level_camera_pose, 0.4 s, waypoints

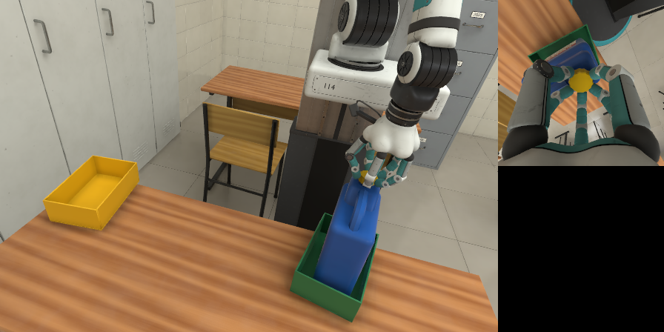R 303 376 545, -2 99 10, 96 4 -28, 29, tips 0 -31 146, 29 -5 147, 13 16 146, -8 14 144, -20 -6 141. Camera 649, 5 56 83, 100 -9 0
R576594386498599510596504472029t500500500i500500500m500500500r500500500l500500500

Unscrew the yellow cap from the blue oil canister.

R576593386500599511584494555015t500533480i453508462m475465464r522469468l528508482
